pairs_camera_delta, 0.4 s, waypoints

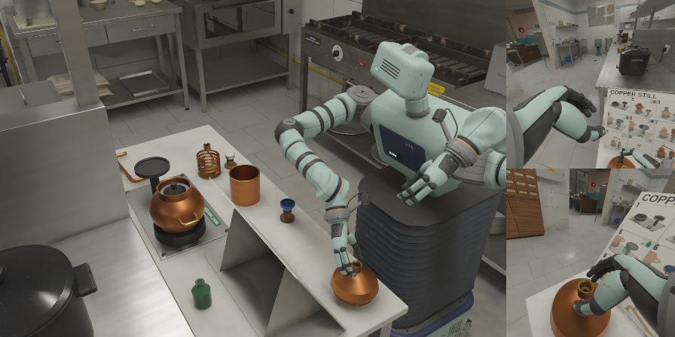R 259 244 1129, 52 83 19, -51 48 -72, 46, tips 12 10 104, 18 69 105, 4 68 105. L 313 47 922, -56 51 65, 43 -50 75, 27, tips 12 -20 104, 17 -59 105, 3 -60 105. Base. Camera 927, -3 -84 -54

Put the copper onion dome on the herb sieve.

R: position x=+0 y=+0 z=+0 grip=-14 thumb thumb_x=+0 thumb_y=+7 thumb_z=+0 index index_x=+0 index_y=-8 index_z=+0 middle middle_x=+0 middle_y=-8 middle_z=+0 | L: position x=+0 y=+0 z=+0 thumb thumb_x=-1 thumb_y=+0 thumb_z=+0 middle middle_x=+0 middle_y=+0 middle_z=+0 | base forward=+0 left=+0 turn_left=+0.0
